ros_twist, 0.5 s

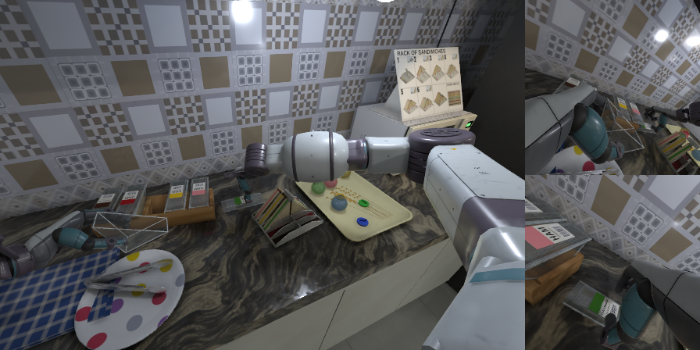R 761 -361 42, 0 0 -100, 97 -26 0, 30, tips 24 23 134, 24 93 136, 8 55 93. L 695 47 156, -18 -86 -47, -98 20 1, 51, tips 22 -22 153, 30 -94 155, 6 -94 155. Base. Head -34 35. Camera 174 -50 596, 68 -46 -57, -56 -83 0

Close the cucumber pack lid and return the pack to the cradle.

right_twist: {linear: {x: 0.006, y: 0.021, z: -0.059}, angular: {x: 0.00, y: 0.00, z: -0.02}}
right_gripper: {position: 0.030}
right_thumb: {thumb_x: 0.000, thumb_y: 0.000, thumb_z: 0.000}
right_index: {index_x: 0.000, index_y: 0.000, index_z: 0.000}
right_middle: {middle_x: 0.000, middle_y: 0.000, middle_z: 0.000}
left_twist: {linear: {x: 0.000, y: 0.000, z: 0.000}, angular: {x: 0.00, y: 0.00, z: 0.00}}
left_gripper: {position: 0.037}
left_thumb: {thumb_x: 0.000, thumb_y: 0.000, thumb_z: 0.000}
left_index: {index_x: 0.000, index_y: 0.000, index_z: 0.000}
left_middle: {middle_x: 0.000, middle_y: 0.000, middle_z: 0.000}
cmd_vel: {linear: {x: 0.000, y: 0.000}, angular: {z: 0.000}}
head: {pan: 0.00, tilt: 0.00}
